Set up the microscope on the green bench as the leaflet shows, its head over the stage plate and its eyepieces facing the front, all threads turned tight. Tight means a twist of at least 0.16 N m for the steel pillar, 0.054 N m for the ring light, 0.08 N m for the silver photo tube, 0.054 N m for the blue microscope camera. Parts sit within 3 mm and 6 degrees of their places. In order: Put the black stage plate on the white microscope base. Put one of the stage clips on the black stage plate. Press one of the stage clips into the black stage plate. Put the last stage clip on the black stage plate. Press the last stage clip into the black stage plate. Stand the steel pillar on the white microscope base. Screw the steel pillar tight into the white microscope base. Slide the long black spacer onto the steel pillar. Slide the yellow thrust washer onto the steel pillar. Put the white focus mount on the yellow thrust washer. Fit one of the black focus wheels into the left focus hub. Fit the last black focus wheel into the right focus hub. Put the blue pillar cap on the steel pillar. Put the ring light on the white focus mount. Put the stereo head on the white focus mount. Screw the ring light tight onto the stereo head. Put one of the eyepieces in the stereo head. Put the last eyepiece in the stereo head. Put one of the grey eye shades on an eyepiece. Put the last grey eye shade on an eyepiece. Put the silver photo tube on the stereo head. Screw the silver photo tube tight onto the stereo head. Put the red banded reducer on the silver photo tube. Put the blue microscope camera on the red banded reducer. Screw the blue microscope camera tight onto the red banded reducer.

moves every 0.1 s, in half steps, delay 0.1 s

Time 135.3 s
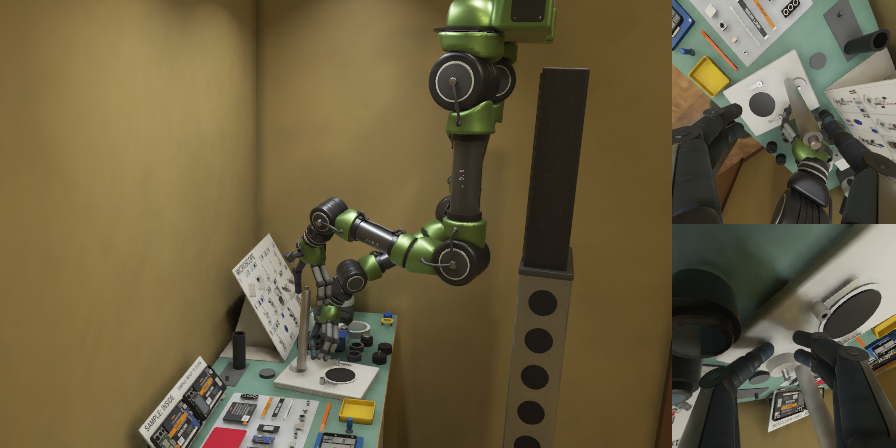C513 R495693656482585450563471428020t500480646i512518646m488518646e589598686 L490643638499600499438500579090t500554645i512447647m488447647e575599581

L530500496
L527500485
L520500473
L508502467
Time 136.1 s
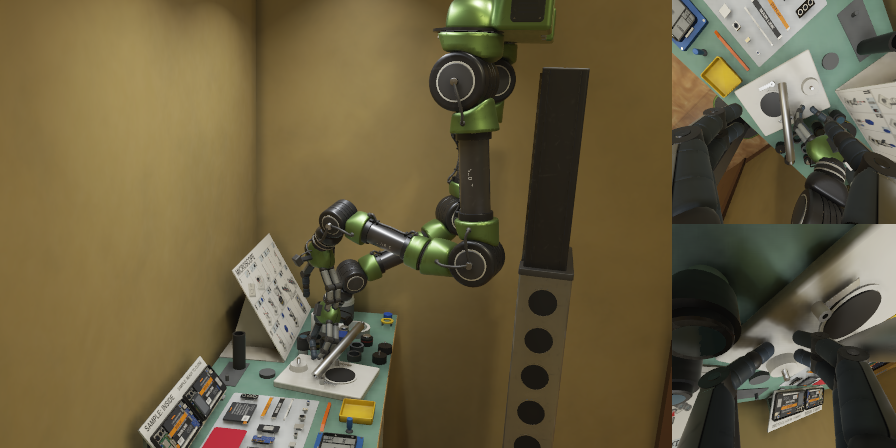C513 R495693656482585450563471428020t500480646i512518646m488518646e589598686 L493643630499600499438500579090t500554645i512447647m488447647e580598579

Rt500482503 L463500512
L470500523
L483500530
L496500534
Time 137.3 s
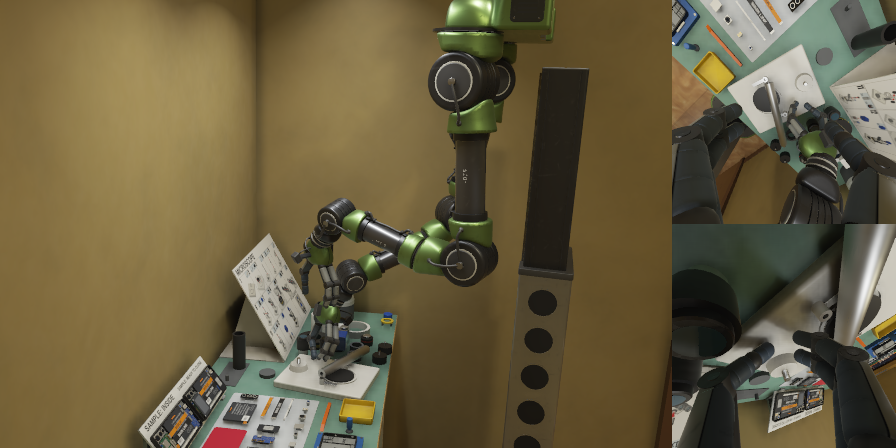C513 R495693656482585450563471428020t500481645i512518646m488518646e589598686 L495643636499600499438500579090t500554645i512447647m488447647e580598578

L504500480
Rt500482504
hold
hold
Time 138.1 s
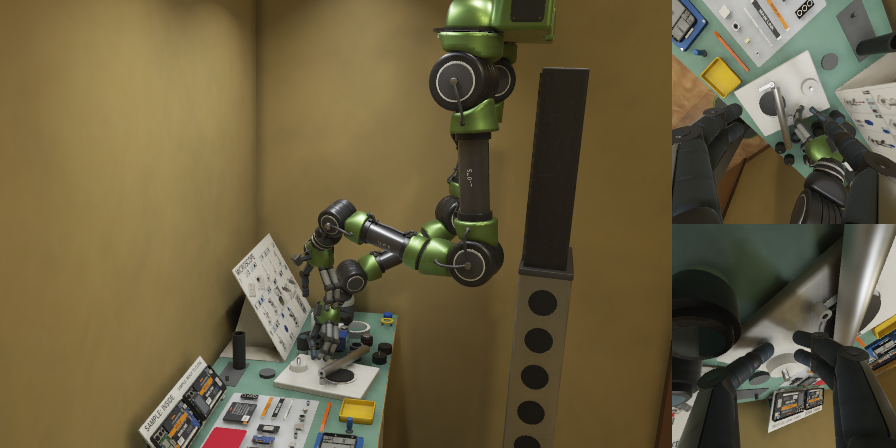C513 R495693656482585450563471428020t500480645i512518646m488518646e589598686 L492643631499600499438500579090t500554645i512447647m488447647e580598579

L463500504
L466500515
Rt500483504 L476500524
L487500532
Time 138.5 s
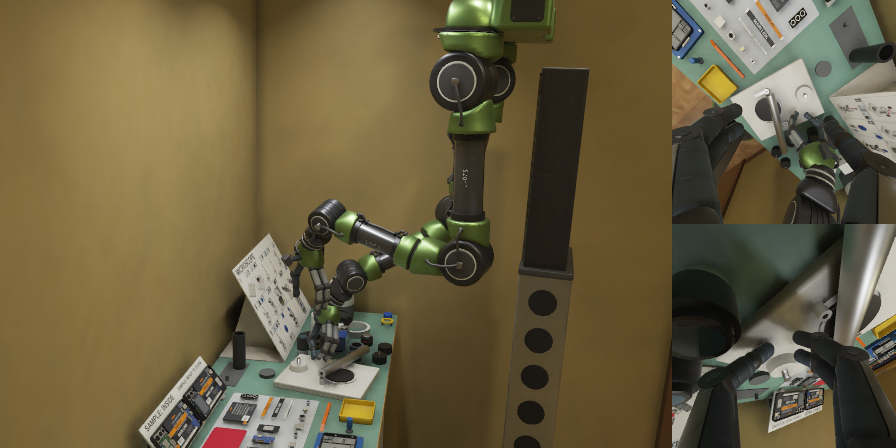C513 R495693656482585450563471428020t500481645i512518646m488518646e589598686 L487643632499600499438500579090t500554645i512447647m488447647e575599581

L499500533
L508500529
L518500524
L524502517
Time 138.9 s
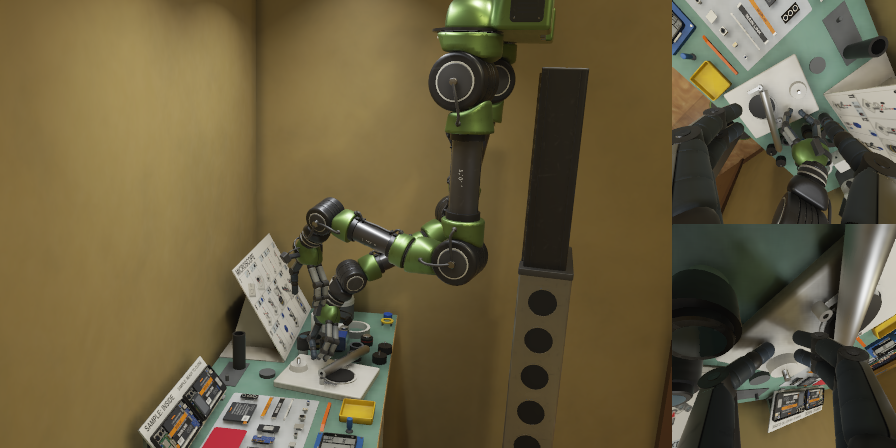C513 R495693656482585450563471428020t500481645i512518646m488518646e589598686 L488643638499600499438500579090t500554645i512447647m488447647e573599582

L528500510
L531500501
L528500489
L525500480
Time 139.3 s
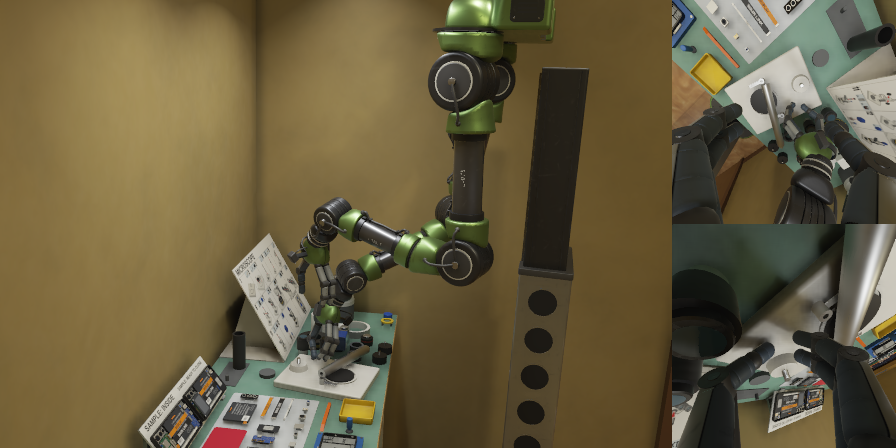C513 R495693656482585450563471428020t500481645i512518646m488518646e589598686 L493643638499600499438500579090t500554645i512447647m488447647e577599580

L515500484
L507500490
hold
hold
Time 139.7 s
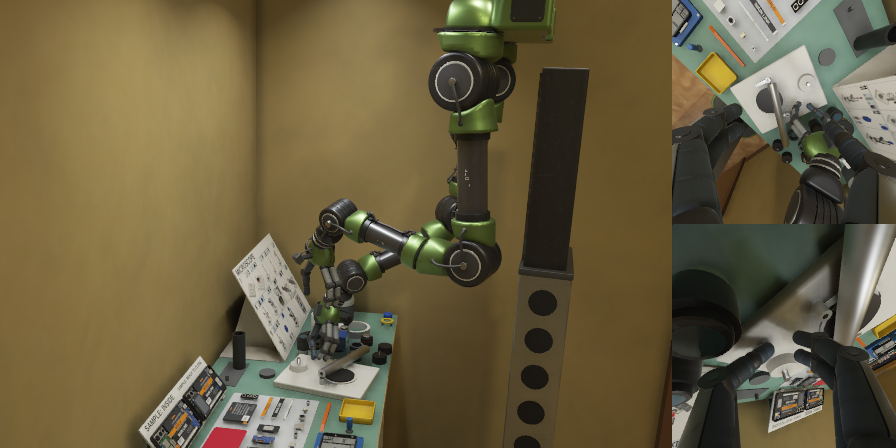C513 R495693656482585450563471428020t500481645i512518646m488518646e589598686 L495643635499600499438500579090t500554645i512447647m488447647e579598578

hold
L508500502
L513500506
L507500519
L491500533
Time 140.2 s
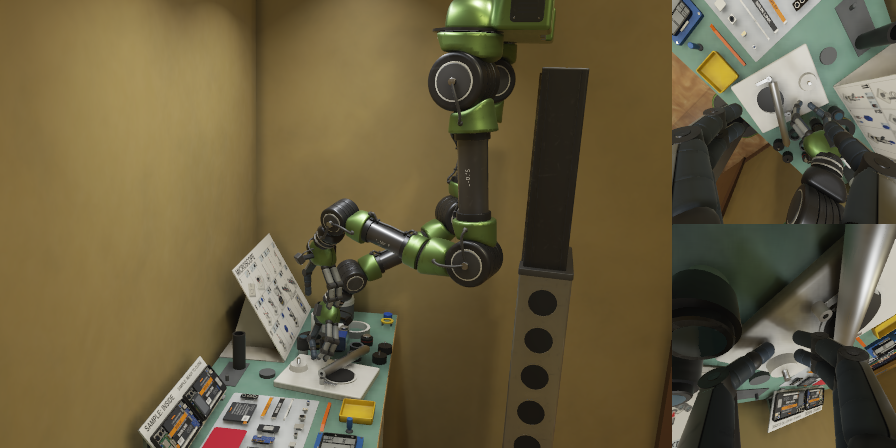C513 R495693656482585450563471428020t500481645i512518646m488518646e589598686 L496643636499600499438500579090t500554645i512447647m488447647e580598578

L472500538
L458500531
Rt500483504 L447500516
L444502507
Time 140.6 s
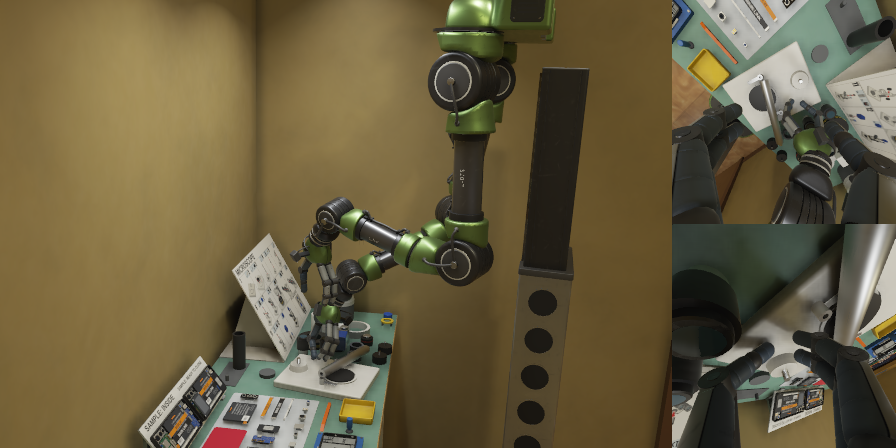C513 R495693656482585450563471428020t500481645i512518646m488518646e589598686 L491643641499600499439500579090t500554645i512447647m488447647e573599582

L452508509501496498500
L463518519499492498500
L474524526497488497500
L478524527495488496500
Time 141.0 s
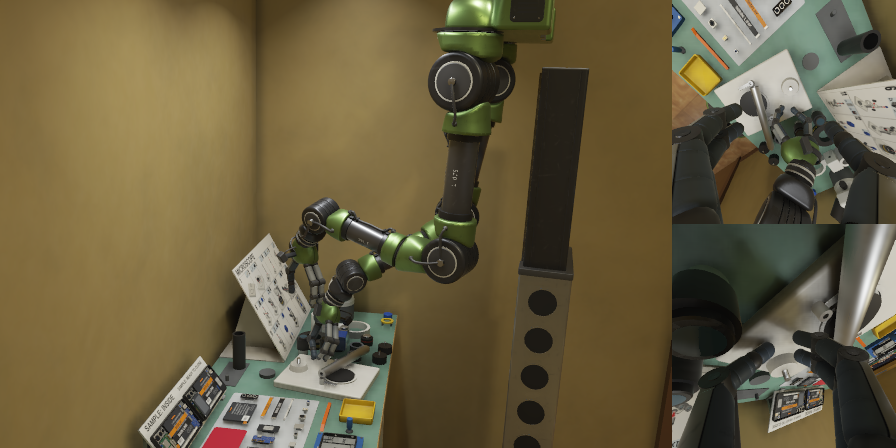C513 R495693656482585450563471428020t500481645i512518646m488518646e589598686 L483646644501600498435502576090t500554645i512447647m488447647e567599586

L486516519
Rt500482504 L493508510
hold
hold
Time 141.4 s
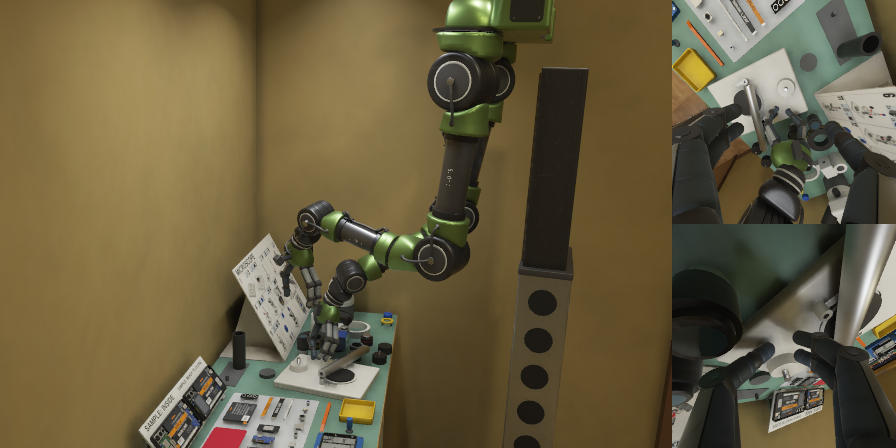C513 R495693656482585450563471428020t500481645i512518646m488518646e589598686 L482647646502600497433504574090t500554645i512447647m488447647e564599588

hold
Lt500494500i500505500m500505500
hold
Lt500494500i500505500m500505500
Lt500494500i500505500m500505500
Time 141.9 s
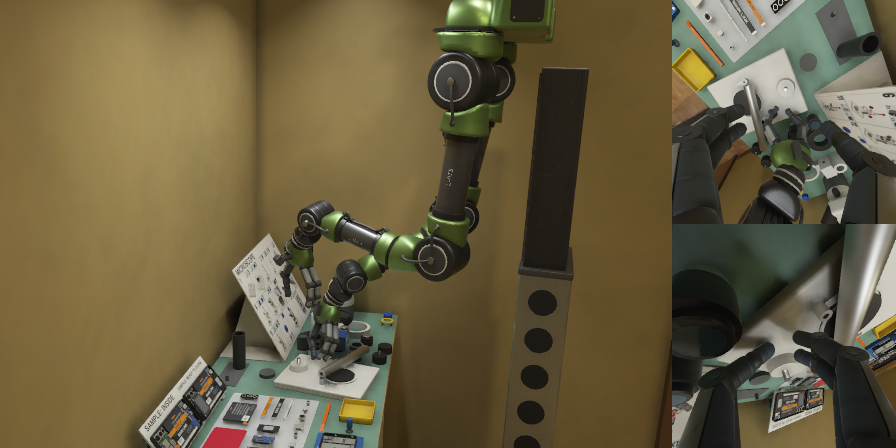C513 R495693656482585450563471428020t500481646i512518646m488518646e589598686 L482647646502600497433503574080t500549645i512451646m488452647e564599588

Lt500494500i500505500m500505500
Lt500494500i500505500m500505500
Rt500481504 Lt500495500i500505500m500505500
Lt500495500i500505500m500505500
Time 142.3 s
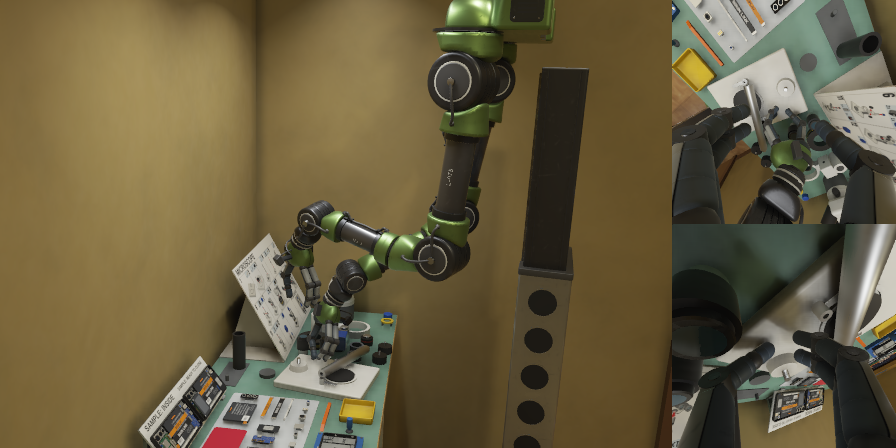C513 R495693656482585450563471428020t500481646i512518646m488518646e589598686 L482647646502600497433503574068t500542645i512457646m488457647e564599588

Lt500495500i500505500m500505500
Lt500495500i500505500m500505500
Lt500495500i500505500m500505500
Lt500495500i500505500m500505500
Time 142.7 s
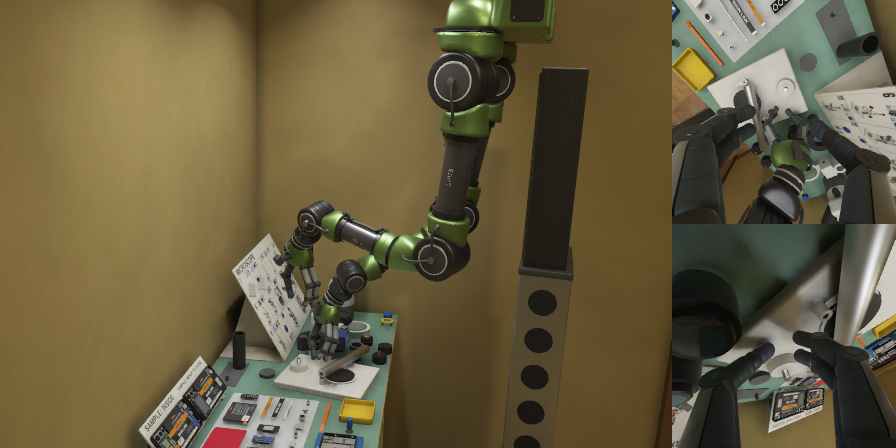C513 R495693656482585450563471428020t500481646i512518646m488518646e589598686 L482647646502600497433503574057t500536645i512462646m488463647e564599588

Lt500495500i500505500m500505500
Lt500495500i500505500m500505500
Lt500495500i500505500m500505500
Lt500495500i500505500m500505500
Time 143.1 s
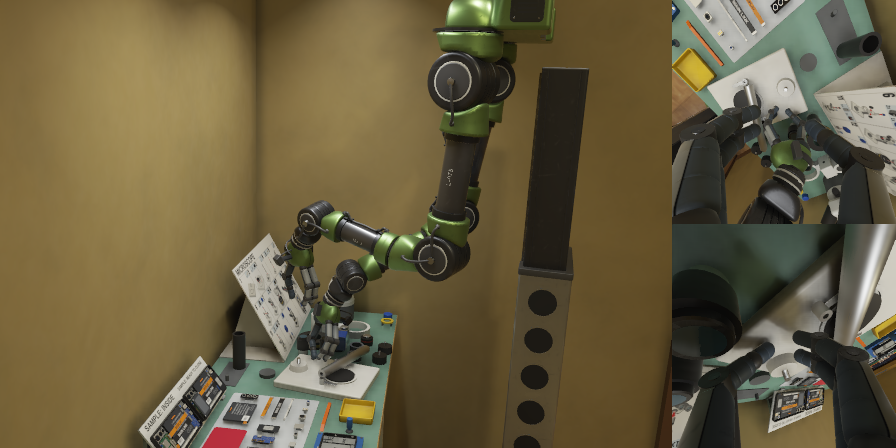C513 R495693656482585450563471428020t500481646i512518646m488518646e589598686 L482647646502600497433503574045t500530645i512468647m488468647e564599588

Lt500495500i500505500m500505500
Lt500495500i500505500m500505500
Lt500496500i500505500m500505500
Lt500496500i500505500m500505500
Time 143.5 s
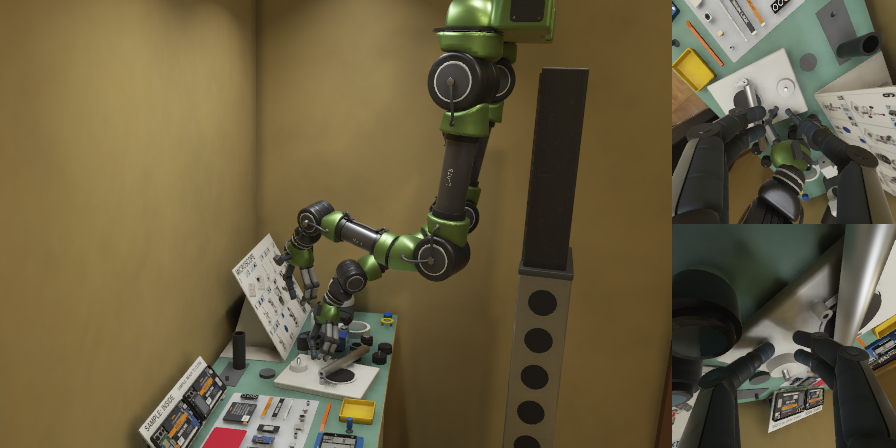C513 R495693656482585450563471428020t500481646i512518646m488518646e589598686 L482647646502600497433503574033t500524645i512474647m488475647e564599588

Lt500496500i500505500m500505500
Lt500496500i500505500m500505500
Lt500496500i500505500m500505500
Lt500496500i500505500m500505500
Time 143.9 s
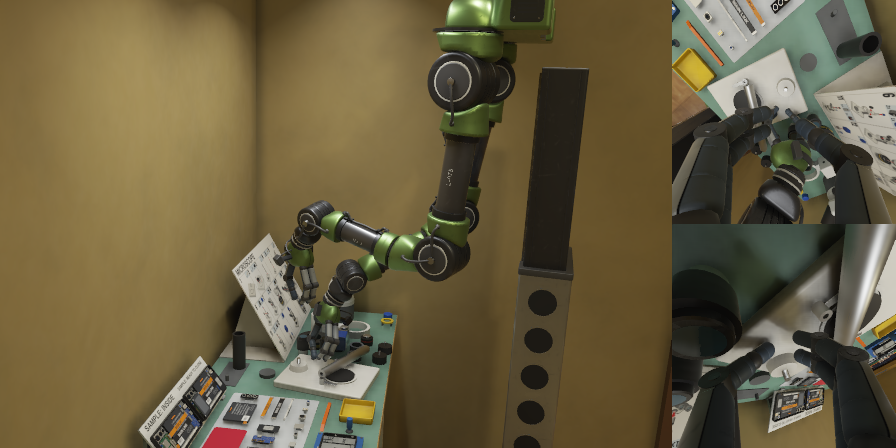C513 R495693656482585450563471428020t500481646i512518646m488518646e589598686 L482647646502600497433503574023t500520645i512479647m488480647e564599588

Lt500496500i500505500m500505500
Lt500496500i500505500m500505500
Lt500496500i500505500m500505500
Lt500496500i500505500m500505500
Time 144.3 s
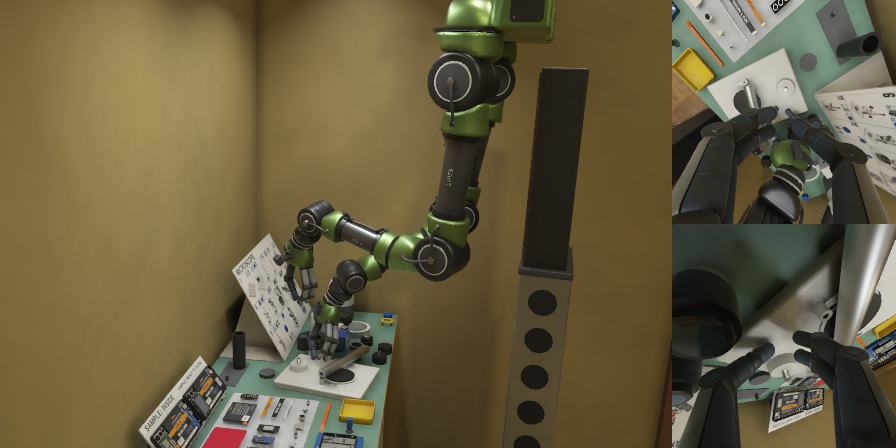C513 R495693656482585450563471428020t500481646i512518646m488518646e589598686 L482647646502600497433503574012t500515645i512486647m488486647e564599588

Lt500496500i500505500m500505500
Lt500496500i500505500m500505500
Rt500480504 Lt500496500i500505500m500506500
Lt500496500i500505500m500506500
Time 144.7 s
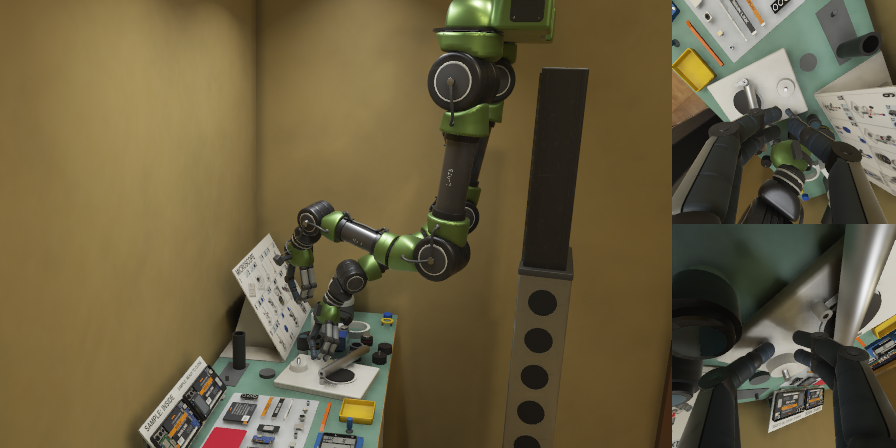C513 R495693656482585450563471428020t500481646i512518646m488518646e589598686 L482647646502600497433503574003t500511645i512491647m488491647e564599588

Lt500496500i500505500
Li500502499m500501499
Lt500493497i500506497m500507497
Lt500483491i500514493m500515493
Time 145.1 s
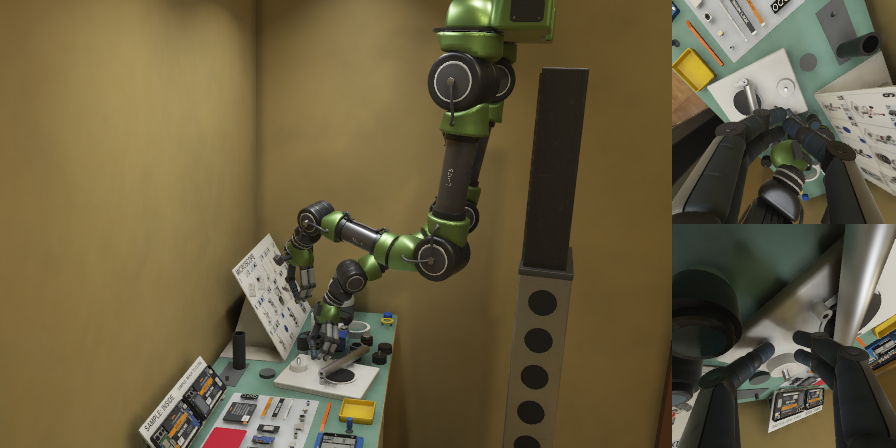C513 R495693656482585450563471428020t500481646i512518646m488518646e589598686 L482647646502600497433503574000t500505644i512496645m488496646e564599588

L500500500500508500500t500475484i500520489m500522488
L500500500500524500500t500481488i500515492m500516491
L500500500500540500500t500489494i500509496m500510495
L499500502500552500500t500496498i500504499m500504498
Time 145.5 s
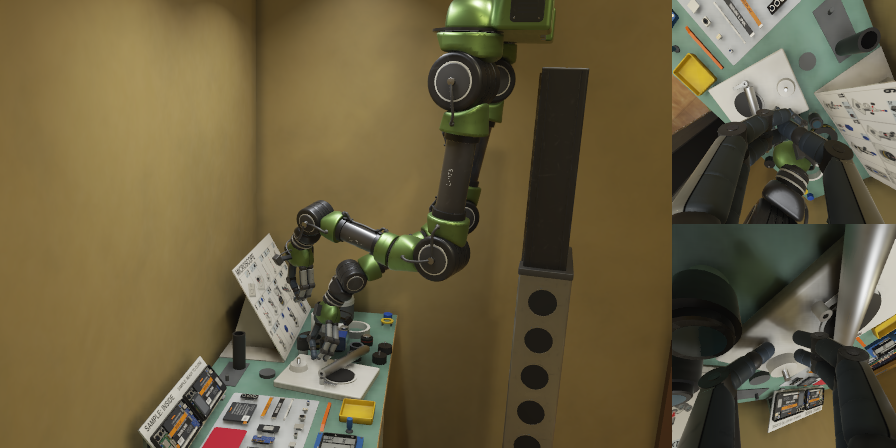C513 R495693656482585450563471428020t500481646i512518646m488518646e589598686 L482647646501600497441503581000t500502642i512498644m488499645e564599588

L501500502500562500500t500502501i500499501m500499501
L501500502500570500500t500503501i500498501m500498501
L501500502500576500500
L499500502500578500500t500502500i500498500
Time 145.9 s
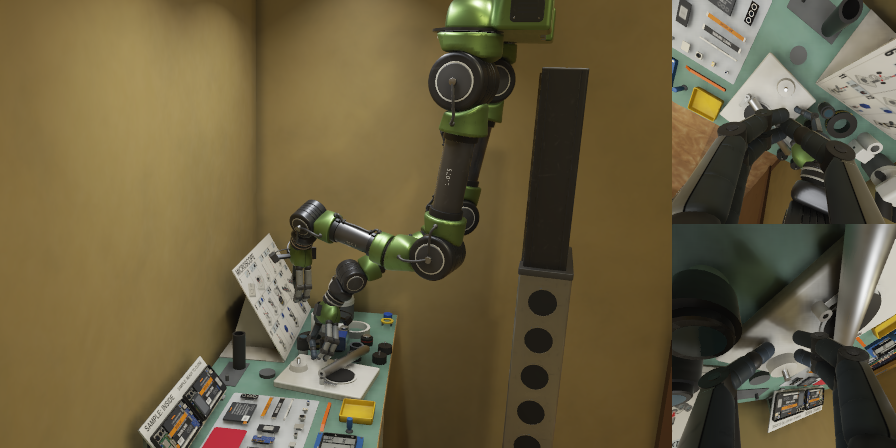C513 R495693656482585450563471428020t500481646i512518646m488518646e589598686 L482647646500600496476504597000t500505644i512497646m488497646e561599589

L500500500498576499500t500501500i500499500
L500500500498572499500
L499500502500564500500
L499500502501556498500
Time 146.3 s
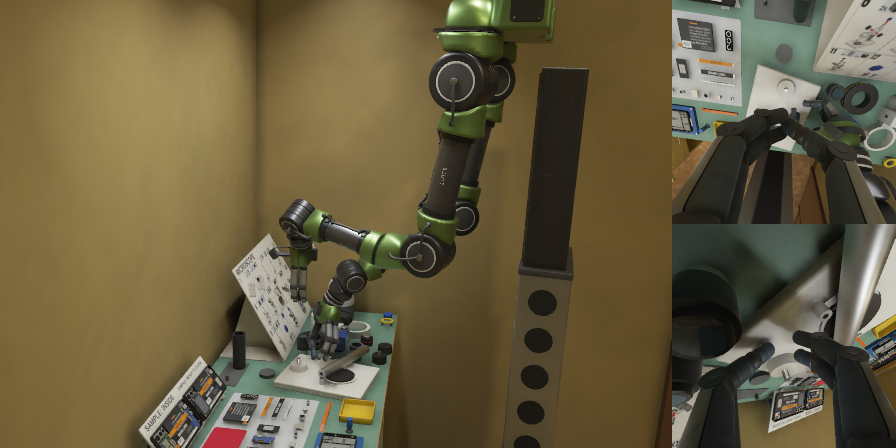C513 R495693656482585450563471428020t500481646i512518646m488518646e589598686 L482647646498600496519504598000t500506644i512496646m488497646e556598591

L500500500501542498500
L502500501499526498500
Li500501500
Rt500480503
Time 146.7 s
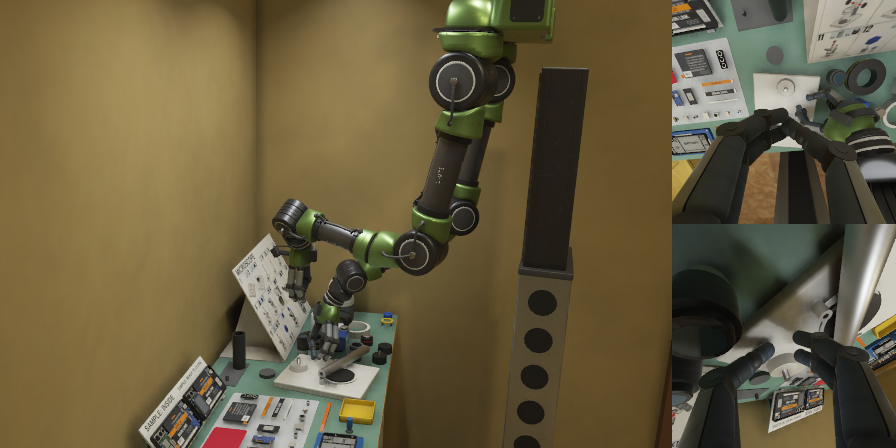C513 R495693656482585450563471428020t500481646i512518646m488518646e589598686 L482647646498600496538504593000t500506644i512496646m488497646e553597593

L500500500500500500500
hold
R512516503t500475502i500505500m500505500 L501502498500498500500
R506488502501500498500t500470501i500509500m500509500 L509508490499488498500t500507501i500493501m500493501
